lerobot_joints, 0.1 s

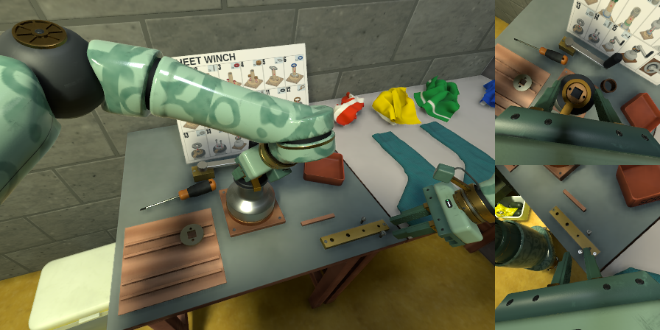R joints 87 72 -97 102 -81 61 -83, 469 -292 840, 8 57 -82, 99 -14 -1, 24. L joints 112 3 -109 94 -145 116 93, 528 35 930, 43 38 -82, 65 -76 0, 62. Torso joints 261. Base. Head 6 46. Camera 179 8 1297, 70 7 -72, 10 -100 0
{"right_j1.pos": 86.8, "right_j2.pos": 72.2, "right_j3.pos": -96.5, "right_j4.pos": 102.4, "right_j5.pos": -81.3, "right_j6.pos": 61.3, "right_j7.pos": -82.9, "right_grip.pos": 22, "left_j1.pos": 111.7, "left_j2.pos": 2.9, "left_j3.pos": -108.9, "left_j4.pos": 93.8, "left_j5.pos": -145.1, "left_j6.pos": 115.7, "left_j7.pos": 93.1, "left_grip.pos": 57, "t1.pos": 261.2, "forward.pos": 0.0, "left.pos": 0.0, "turn_left.pos": 0.0, "pan.pos": 5.7, "tilt.pos": 45.7}

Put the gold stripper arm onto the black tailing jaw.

{"right_j1.pos": 86.8, "right_j2.pos": 72.2, "right_j3.pos": -96.5, "right_j4.pos": 102.4, "right_j5.pos": -81.3, "right_j6.pos": 61.3, "right_j7.pos": -82.9, "right_grip.pos": 22, "left_j1.pos": 112.1, "left_j2.pos": 2.6, "left_j3.pos": -108.7, "left_j4.pos": 93.8, "left_j5.pos": -144.8, "left_j6.pos": 116.0, "left_j7.pos": 93.0, "left_grip.pos": 61, "t1.pos": 261.2, "forward.pos": 0.0, "left.pos": 0.0, "turn_left.pos": 0.0, "pan.pos": 5.8, "tilt.pos": 45.7}
